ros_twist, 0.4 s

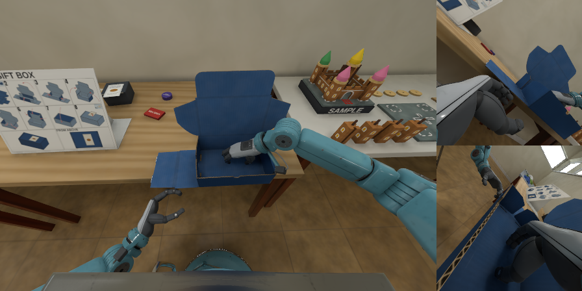R 469 -74 818, 18 0 -98, 14 99 2, 53, tips 14 13 123, 20 80 125, 4 81 125. L 328 134 785, 32 -95 2, -95 -32 -1, 46, tips 15 -16 124, 21 -78 125, 4 -78 125. Base. Head 0 52. Camera 164 1 1300, 62 0 -78, 0 -100 0

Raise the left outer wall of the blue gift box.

right_twist: {linear: {x: 0.000, y: 0.000, z: 0.000}, angular: {x: 0.00, y: 0.00, z: 0.00}}
right_gripper: {position: 0.053}
right_thumb: {thumb_x: 0.000, thumb_y: 0.000, thumb_z: 0.000}
right_index: {index_x: 0.000, index_y: 0.000, index_z: 0.000}
right_middle: {middle_x: 0.000, middle_y: 0.000, middle_z: 0.000}
left_twist: {linear: {x: 0.063, y: -0.003, z: 0.043}, angular: {x: 0.24, y: -0.12, z: -0.02}}
left_gripper: {position: 0.046}
left_thumb: {thumb_x: 0.000, thumb_y: 0.000, thumb_z: 0.000}
left_index: {index_x: 0.000, index_y: 0.000, index_z: 0.000}
left_middle: {middle_x: 0.000, middle_y: 0.000, middle_z: 0.000}
cmd_vel: {linear: {x: 0.000, y: 0.000}, angular: {z: 0.000}}
head: {pan: 0.00, tilt: 0.00}
